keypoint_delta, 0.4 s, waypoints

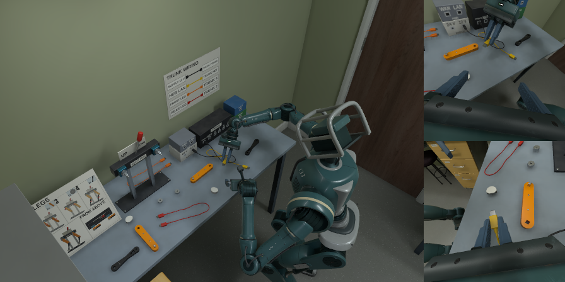R 64 1347 1223, -26 74 -62, -92 0 39, 16. L 124 1297 1040, -12 64 76, 99 8 9, 110. Base. Camera 1443, 0 70 71, 100 1 0

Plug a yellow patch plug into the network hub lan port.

R497489493421501541461501544 L500500500 B500500500
